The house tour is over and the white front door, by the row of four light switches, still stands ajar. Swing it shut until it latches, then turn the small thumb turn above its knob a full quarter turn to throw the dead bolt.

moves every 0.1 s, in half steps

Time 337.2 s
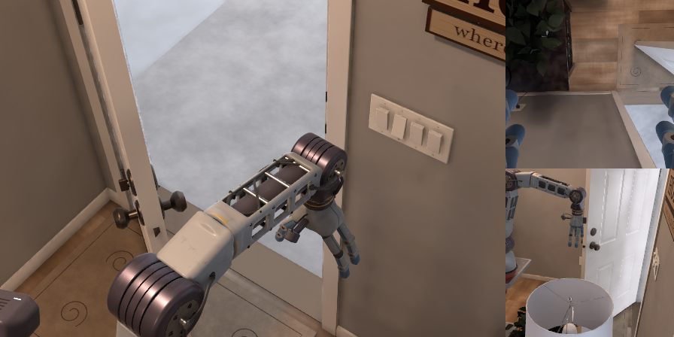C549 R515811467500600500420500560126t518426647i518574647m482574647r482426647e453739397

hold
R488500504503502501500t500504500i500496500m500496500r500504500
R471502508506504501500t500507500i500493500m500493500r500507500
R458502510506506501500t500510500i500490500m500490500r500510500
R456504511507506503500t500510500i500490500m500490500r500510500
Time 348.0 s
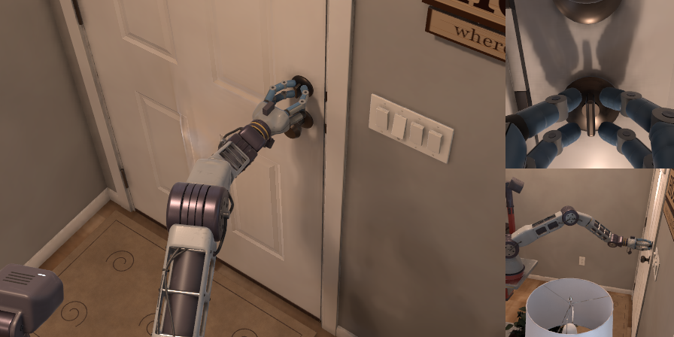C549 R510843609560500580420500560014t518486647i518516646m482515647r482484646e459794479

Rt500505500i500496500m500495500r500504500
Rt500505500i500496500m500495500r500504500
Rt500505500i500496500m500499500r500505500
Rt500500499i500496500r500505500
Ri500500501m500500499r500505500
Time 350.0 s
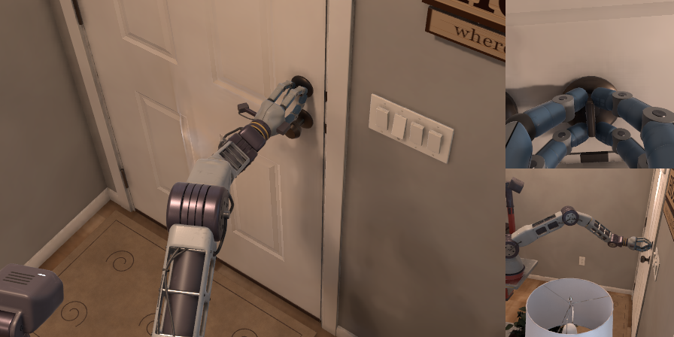C549 R510843609560500580503400498002t518491646i518509646m482511646r482492646e459794479

Rt500519490i500479489r500521489
hold
Rt500515493i500484492m500481490r500516492
R501498497t500505498i500494498m500493498r500506498
R499498496t500499500i500501500m500500501r500499500
R497498492m500501500
R491500487t500500499r500500499
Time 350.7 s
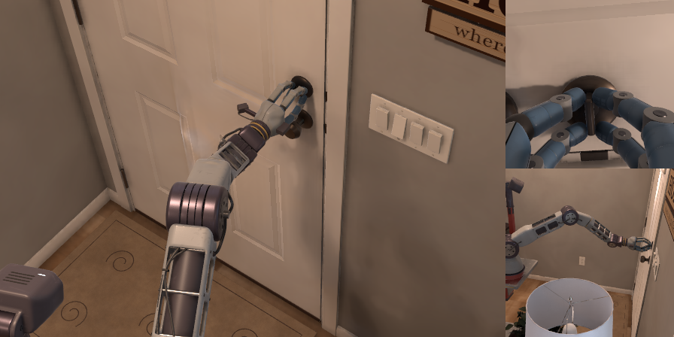C549 R510843608560500580504400497006t518489647i518511646m482512647r482490646e458794479

R481500476t500500499i500501499m500501499r500500499
R469500463t500498499i500503499m500503499r500498499
R460500445499500498500t500493500i500507500m500506500r500493500
R452500434498500497500t500490500i500510501m500509500r500489501
R449500430497502495500t500489500i500512501m500511500r500487501
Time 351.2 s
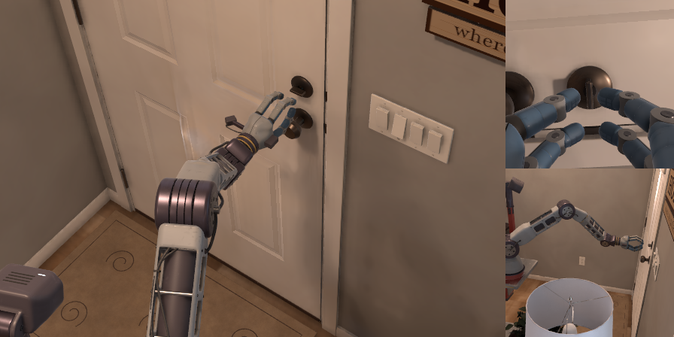C549 R501842596559500580503400497018t518482646i518517646m482518646r482485646e454784474

R451500437495502496500t500489500i500512501m500512500r500487501
R464500452495500496500t500491500i500511500m500510500r500489500
R476500468497500495500i500506500m500506500
R487504485i500503500r500496500
hold
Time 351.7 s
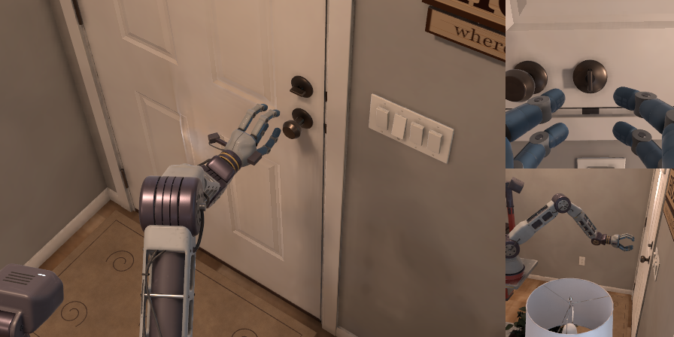C549 R492843585560500580499400501044t518470646i518530647m482530646r482470646e449776469

hold
hold
hold
hold
hold
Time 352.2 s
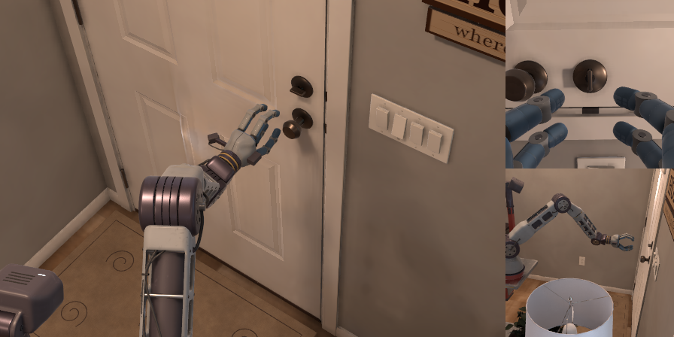C549 R492843585560500580499400501044t518470646i518530647m482530646r482470647e449776469

hold
hold
hold
hold
hold
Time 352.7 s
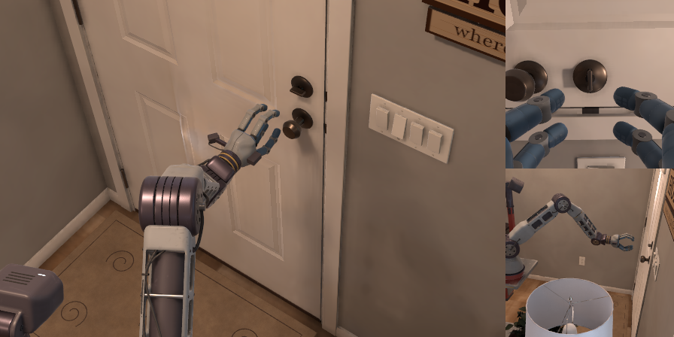C549 R492843585560500580499400501044t518470646i518530647m482530646r482470647e449776469

done
